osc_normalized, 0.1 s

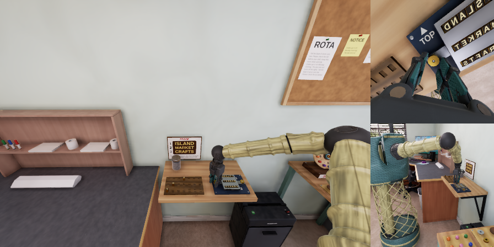R 656 -372 43, -1 0 -100, -91 -42 1, 31. Base. Camera 139 -26 729, 88 -24 -41, -26 -96 0

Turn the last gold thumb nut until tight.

[-0.011, -0.010, 0.000, 0.000, -0.003, 0.303, 0.45, 0.000, 0.000, 0.000]
